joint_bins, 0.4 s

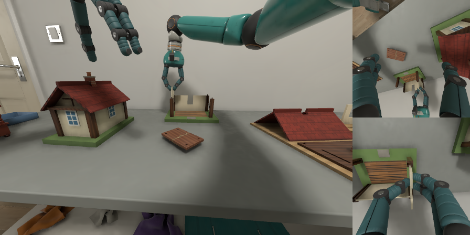R joints 82 82 -37 77 88 -99 -27, 564 -457 150, 6 3 -100, 74 67 7, 1, tips 0 -9 145, 12 9 146, -12 8 147. L joints 142 29 -84 85 -65 73 95, 441 -160 238, 4 -25 -97, 99 17 0, 126, tips 0 75 145, 12 -74 147, -12 -74 147. Torso joints 377. Base. Head -46 18. Camera 159 -67 184, 66 -68 -31, -72 -70 0

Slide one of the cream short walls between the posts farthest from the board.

112 125 127 131 125 144 128 1 128 128 128 128 128 128 128 128 128 128 128 128 128 128 128 128 255 128 128 128 128 128 128 128 128 128 128 128 128 128 128 128
